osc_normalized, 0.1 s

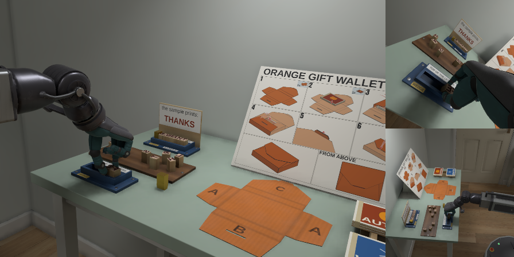R 647 -203 40, 0 0 -100, 97 -25 0, 3, tips 15 32 122, 15 67 123, 7 33 70, -8 29 64, -17 31 56. Base. Camera 82 -575 343, 91 29 -29, 31 -95 6

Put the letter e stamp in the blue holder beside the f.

[0.001, 0.001, 0.034, 0.000, -0.001, -0.007, 0.73, 0.000, -0.032, -0.003, -0.003, 0.026, 0.000, 0.000, 0.000, 0.019, 0.000, 0.000, 0.013, -0.004, 0.000, 0.025, 0.000, 0.000, 0.000]
